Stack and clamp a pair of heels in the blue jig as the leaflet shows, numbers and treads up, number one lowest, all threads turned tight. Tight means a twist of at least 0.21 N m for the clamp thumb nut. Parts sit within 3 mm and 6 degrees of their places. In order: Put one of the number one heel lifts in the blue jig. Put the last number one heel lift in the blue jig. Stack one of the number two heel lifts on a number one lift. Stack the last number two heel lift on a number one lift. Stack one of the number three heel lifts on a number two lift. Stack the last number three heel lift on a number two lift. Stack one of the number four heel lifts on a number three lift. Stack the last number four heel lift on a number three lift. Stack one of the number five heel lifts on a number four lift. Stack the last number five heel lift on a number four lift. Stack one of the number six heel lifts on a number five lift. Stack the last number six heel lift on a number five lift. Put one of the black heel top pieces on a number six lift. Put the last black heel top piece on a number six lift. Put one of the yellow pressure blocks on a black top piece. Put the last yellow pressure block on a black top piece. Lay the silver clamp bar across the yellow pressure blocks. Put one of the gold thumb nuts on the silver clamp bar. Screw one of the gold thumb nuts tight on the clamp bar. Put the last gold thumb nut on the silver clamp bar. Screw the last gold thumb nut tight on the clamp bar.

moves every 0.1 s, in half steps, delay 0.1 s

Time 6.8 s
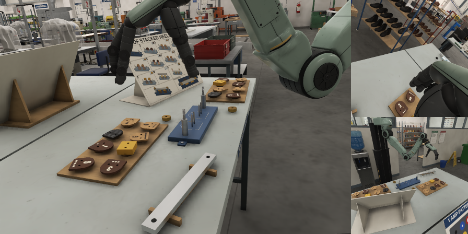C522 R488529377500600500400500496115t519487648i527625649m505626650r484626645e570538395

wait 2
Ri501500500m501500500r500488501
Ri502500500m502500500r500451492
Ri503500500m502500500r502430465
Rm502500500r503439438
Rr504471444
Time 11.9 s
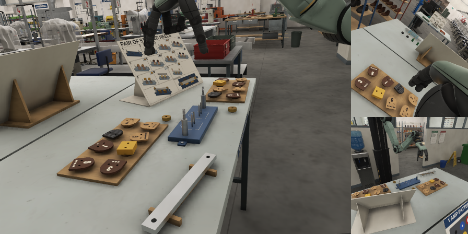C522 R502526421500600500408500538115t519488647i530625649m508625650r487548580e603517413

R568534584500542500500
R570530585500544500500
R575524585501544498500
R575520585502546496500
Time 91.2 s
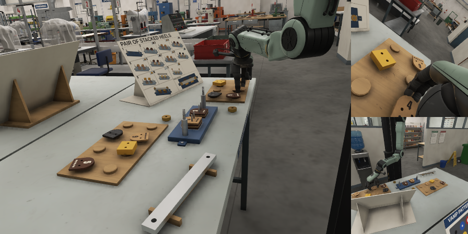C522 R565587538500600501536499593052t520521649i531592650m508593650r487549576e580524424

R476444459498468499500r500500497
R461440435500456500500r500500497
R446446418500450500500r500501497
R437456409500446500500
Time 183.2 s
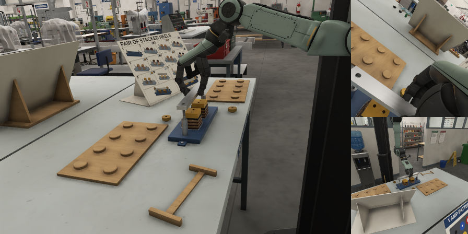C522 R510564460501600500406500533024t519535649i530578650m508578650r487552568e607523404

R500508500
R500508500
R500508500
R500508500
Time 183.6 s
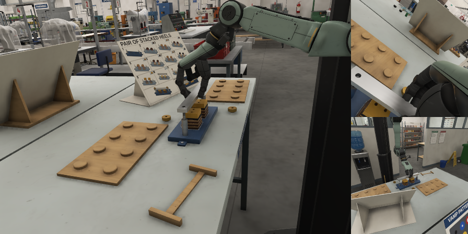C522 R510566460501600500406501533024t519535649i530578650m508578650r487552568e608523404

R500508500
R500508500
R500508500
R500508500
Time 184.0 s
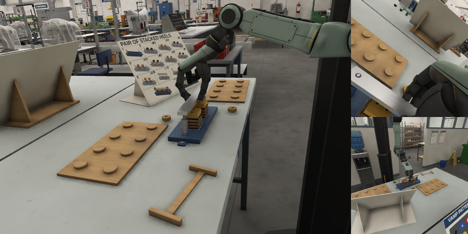C522 R510568460501600500406501533024t519535649i530578650m508578650r487552568e608523403

R501508498
R503510499
R502510501
R500508500
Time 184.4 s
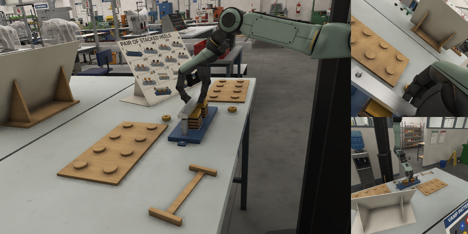C522 R510571460501600500406501533024t519535649i530578650m508578650r487552568e608523403

R500508500
R500510500t504528490i499485495m499486494
R500506500t501513497i499493499m500494498
Rt500499500i499500500m500500501
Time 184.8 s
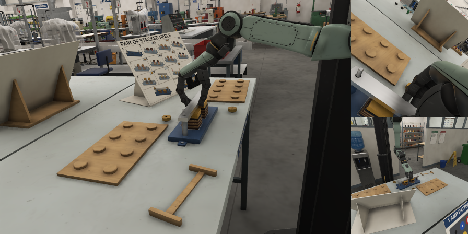C522 R510573460501600500406501533024t519535649i531578650m508578650r487552568e609523403

Ri499501500m500501500
hold
Rt500500499i500501500m500501499
Rt500499500i500502500m500502500
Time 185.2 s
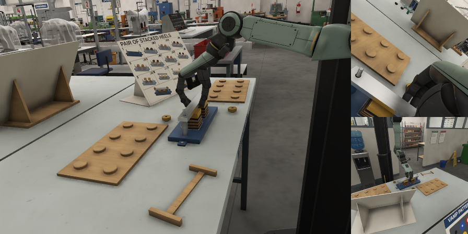C522 R510573460500600500406500533029t519532649i530580650m508580650r487552568e609523403

Rt500495500i500506500m500506500r500499502
Rt500491500i501507500m500507500r500498506
Rt500494500i501505500m500505500
Rr500499506
Rr500499506
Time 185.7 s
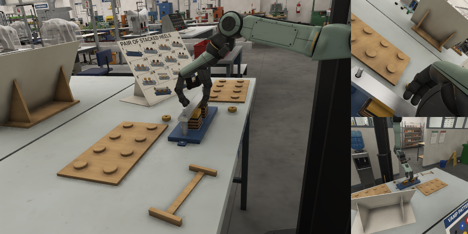C522 R510573460500600500406500533043t519525649i531587650m508587650r487550572e609523403

Rr500499505
Rr500499504
Rr500499502
hold
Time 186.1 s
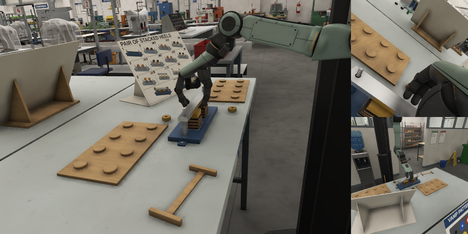C522 R510573460501600500406500533043t519525649i531587650m508587650r487549579e609523403

hold
R507480503500502500500t500503500i500497500m500497500
R520462509500504500500t501505499i500497499m500497499
R545466522500510500500t500502500i500498500
R570480535500514500500t500501500
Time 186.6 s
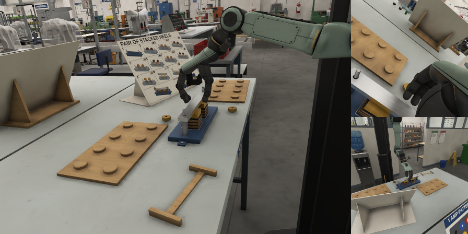C522 R512568461500600500406500535039t519527649i531585650m508585650r487548580e609523402

R578496542
R573508547
R568514549501498498500
R561520550501494498500
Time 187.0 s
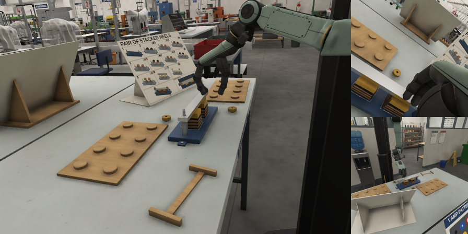C522 R528567469499600500409500541037t519528649i531584650m508584649r487548580e609521394

R557524549501492498500
R550534541499492497500
R538544534501494498500
R522542520501496498500
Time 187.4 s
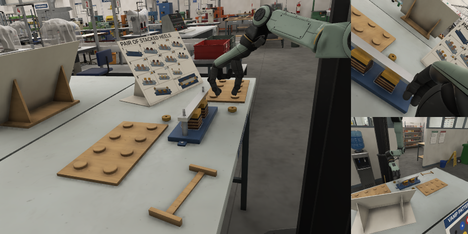C522 R541572479499600499407500536037t519528649i531584650m508584649r487548580e601522393

R509534508
R504520502
hold
hold
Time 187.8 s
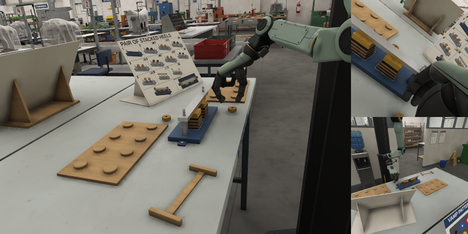C522 R544580482500600499406500534037t519528649i531584650m508584649r487548580e599523395

hold
R506508502
R511514505
R513516506
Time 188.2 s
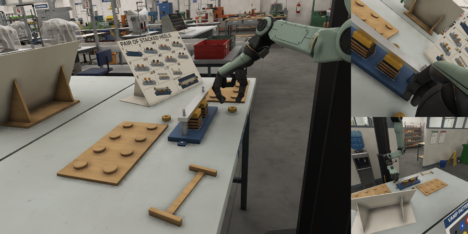C522 R545581482500600500406500534037t519528649i531584650m508584649r487548580e599523395

R509518504
R506522502
R502524501
R500522500
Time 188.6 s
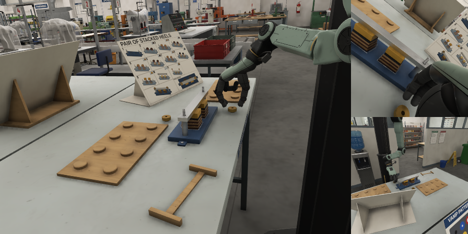C522 R547585483500600500406500534037t519528649i531584650m508584649r487548580e598523395

R500516500t500501500i500497500m500499501
R500508500t500505500i500494500m500496501
R500504500t500508500i500491500m500492500
Rt500511500i500489500m500490500
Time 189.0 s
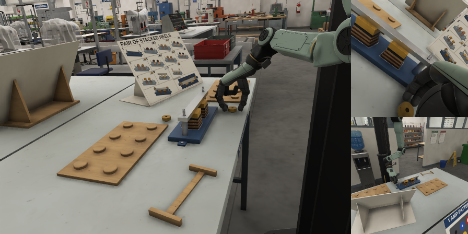C522 R547588483500600500406500534034t520529649i531582650m508583650r487548580e598523395

Rt500510500i500493500m500494500
Rt500503499i499497499m500499499
Rt501510496i498495497m500497497r500500498
R500498500t502516494i498491496m500493496r500500496
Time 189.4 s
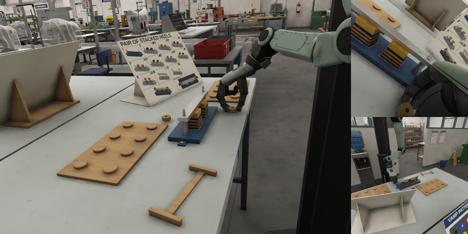C522 R546588483500600500406500534024t519534650i531576651m508577651r487548580e598523395

R498476499500502500500t502518495i499490497
R490452502500506500500m499492497r500500496
R470430509500512500500r500500497
R446418514500512500500i498490497r500500497
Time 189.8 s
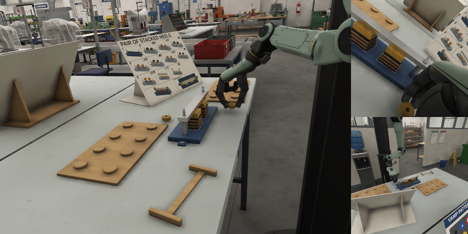C522 R546583483500600500407500536023t519535648i531576650m508577649r487548576e599523395

R427414517500496500500r500501497
R419420517500480500500
R422434514r500501497
R431454509
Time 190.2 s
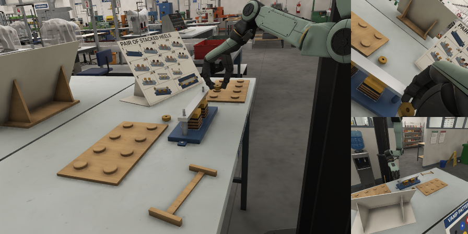C522 R531565487501600501406501534023t519535648i531576650m508576649r487549572e598524405

R455488504r500501497
R480516502499502502500
R496518500
R500508500m500493498r500502499
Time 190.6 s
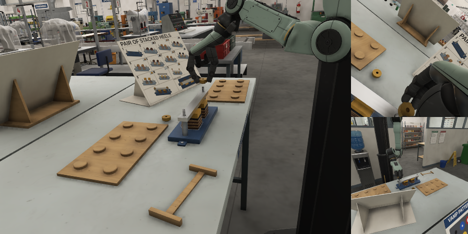C522 R520561488501600500406501533023t519535648i531576650m508576649r487550568e594525413

hold
hold
hold
R500500500
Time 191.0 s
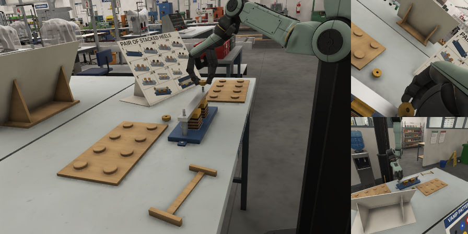C522 R520562488500600500406500533023t519535648i531576650m508576650r487552567e595525412

R500502500
R500506500
R500510500
R500510500
R500510500
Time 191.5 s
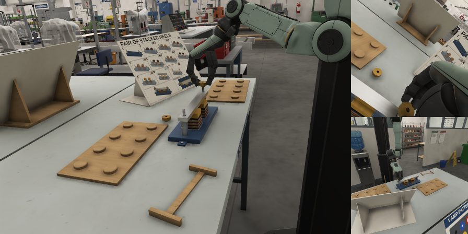C522 R520564488500600500406500533023t519535648i531576650m508576650r487552567e595525412

R500510500
R501508498
R501508498
R500510500t502513497i499492498m500495498
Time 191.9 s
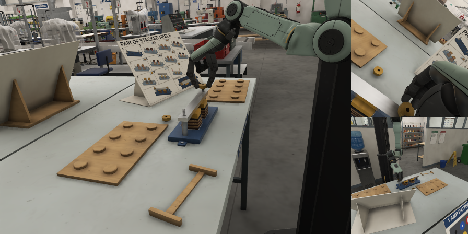C522 R520566488500600500406500533023t519535648i531576650m508576650r487552567e595525412

Rt501504499i500497499m500498499
Rt500499500i500501500m500501500
hold
Ri500501500m500501500
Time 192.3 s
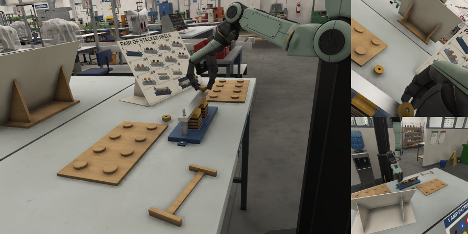C522 R520567488500600500406500533026t519533649i531578650m508578650r487552567e595525411

Rt500499500i500501500m500501500
R500500500t500498500i500503500m500503500
Rt500493500i500507500m500507500r500498503
Rt500491500i499510500m500509500r500497507
Rt500493500m500508500r500497508
Rr500498508
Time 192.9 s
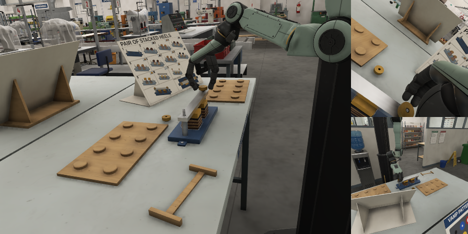C522 R520567488500600500406500533039t519527649i531584650m508584650r487550570e595525411

hold
Rt501500500r500500503
Rr500500502
hold
hold
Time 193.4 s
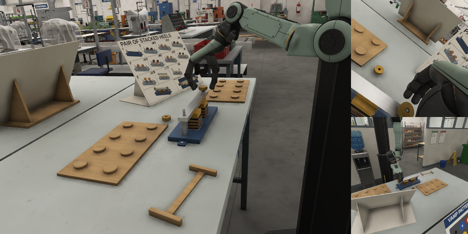C522 R520567488500600500406500533046t520523649i530589650m508589650r487548579e595525411

R477506492
R453512488
R452508495
R461502505
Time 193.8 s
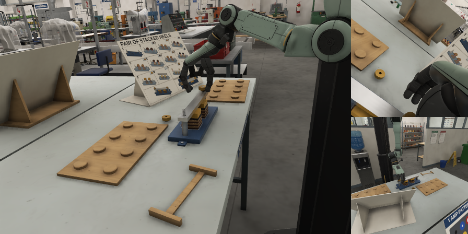C522 R514569487501600500406501533051t520519649i530589650m508589650r487548580e594525413

R469498515t498507500
R479498524t496510499
R487498531t493511499
R496500533t491509499
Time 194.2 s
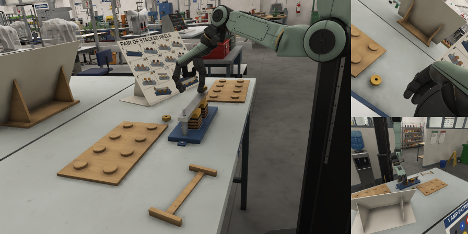C522 R508569489501600499406501534049t528520649i530589650m508589650r487548580e591525417

R510500533t487506499
R519500526t487499499
R527502514t490494500
R530502502t494490501
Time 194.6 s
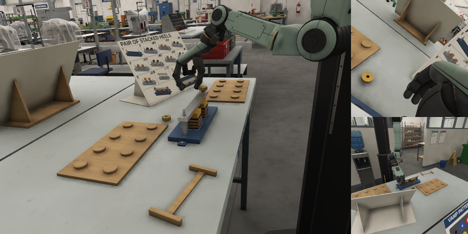C522 R510569495500600500406500534036t516534647i530589650m508589650r487548580e589524420

R527502492t498489501
R522502484t502488501
R515502476t505489501
R506502472t508491502
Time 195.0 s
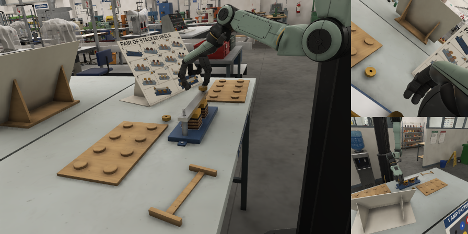C522 R515569494500600500406500533045t509525647i530589650m508589650r487548580e591525418

R496502470t511495502
R485500474t514501502
R477500482t514507501
R472500494t512513500
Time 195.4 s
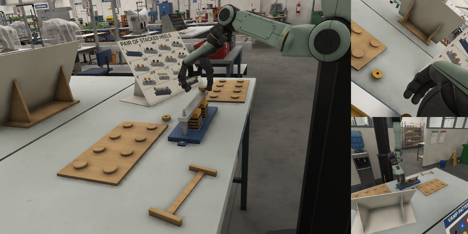C522 R514569488501600500406501533060t517510649i530589650m508589650r487548580e593525415

R471500507t507516499
R477500518t501516499
R487498525t498513499
R499498528t495509499
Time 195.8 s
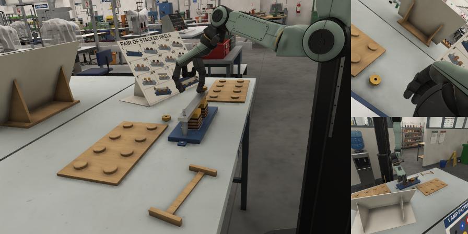C522 R508569489501600500406501534046t530524649i530589650m508589650r487548580e591525417

R510500528t493504499
R518500525t491499500
R524502515t489494501
R529504504t489490501
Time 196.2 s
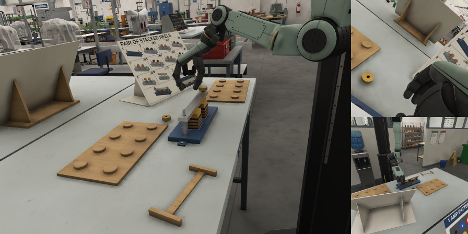C522 R510569495500600500406500534034t526536647i530589650m508589650r487548580e589524420

R530504491t491486502
R528504481t495483502
R518504473t500481503
R509504469t505483502
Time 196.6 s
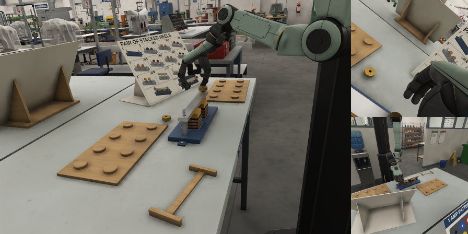C522 R515569493500600500406500533045t508525647i530589650m508589650r487548580e592525417

R496502468t509489502
R485500474t512497501
R477500483t512504501
R474500495t511510501
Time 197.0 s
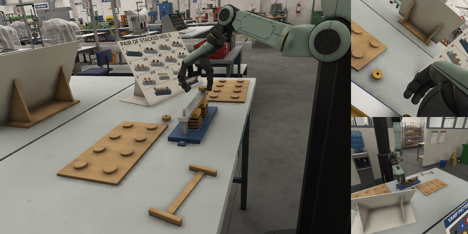C522 R513569488501600500406501533061t515509649i530589650m508589650r487548580e593525415

R473500508t507514500
R478500516t502516499
R487498525t497516499
R496500529t495512499
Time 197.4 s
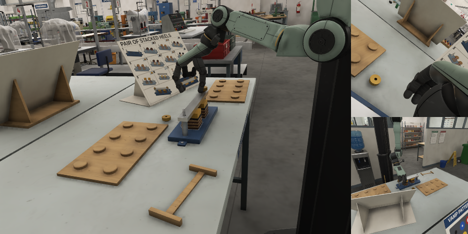C522 R508569489501600500406501534050t529520649i530589650m508589650r487548580e591525417

R507500529t493509499
R517500527t491503500
R526500516t489498500
R529500504t489493501
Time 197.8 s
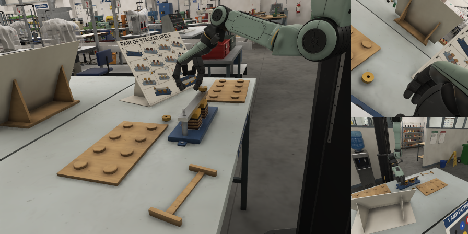C522 R510569495500600500406500534035t526535647i530589650m508589650r487548580e589525420

R529502493t490489501
R525504482t495485502
R520504474t500483502
R513504471t504484502
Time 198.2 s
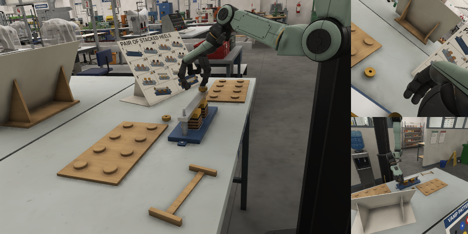C522 R514569494500600500406500533039t509531647i530589650m508589650r487548580e591525418

R506502476t508488502
R501500487t512495502
Rt512500501
Rt511504501
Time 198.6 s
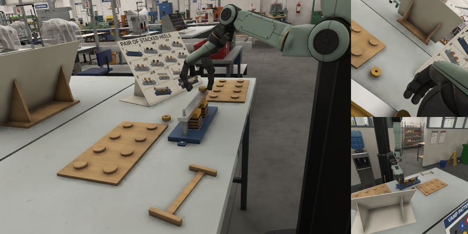C522 R516569490501600500406500533056t515514649i530589650m508589650r487548580e593525415

R498500499t507507500
R491500492t505509500
R481500483t503510499
R473500486t502512499
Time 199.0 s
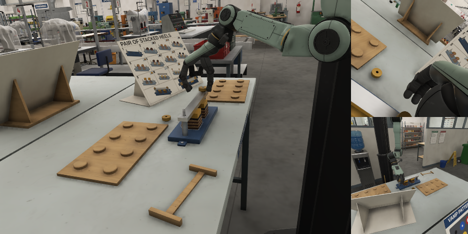C522 R514569488501600500406501533056t523514649i530589650m508589650r487548580e593525414

R471500496t500514499
R475500509t498514498
R479498519t496512498
R487498525t494508499
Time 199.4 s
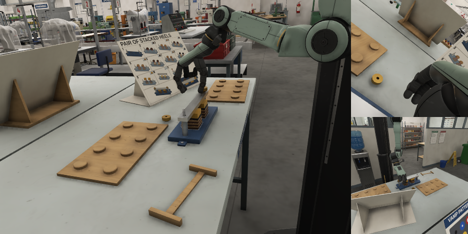C522 R509569488501600500406501534045t526525648i530589650m508589650r487548580e592525416

R498498530t492504499
R510500526t492499500
R516500522t493495501
R523502512t495492501
